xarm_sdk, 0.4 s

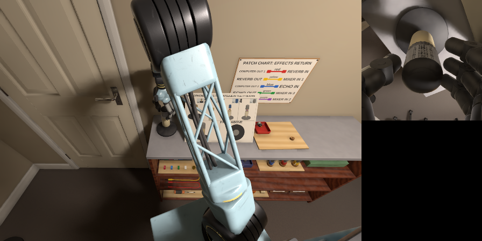R 688 33 999, 0 0 -100, -80 -60 0, 61, tips 0 -42 176, 30 40 178, 0 42 178, -30 39 178. Camera 16 176 1623, 65 -24 -72, -34 -94 0
arm.set_servo_cartesian([688.1, 32.9, 999.3, 180.0, -0.2, -53.2])
arm.set_gripper_position(338)
arm.move_thumb(0.0, -41.8, 176.1)
arm.move_index(30.3, 39.8, 178.0)
arm.move_middle(0.0, 42.1, 178.2)
arm.move_ring(-30.3, 39.5, 178.0)

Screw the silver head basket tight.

arm.set_servo_cartesian([687.1, 32.2, 999.4, 179.9, -0.3, -10.3])
arm.set_gripper_position(335)
arm.move_thumb(0.0, -42.4, 176.1)
arm.move_index(30.3, 39.8, 178.1)
arm.move_middle(0.0, 40.4, 178.6)
arm.move_ring(-30.3, 40.5, 178.0)
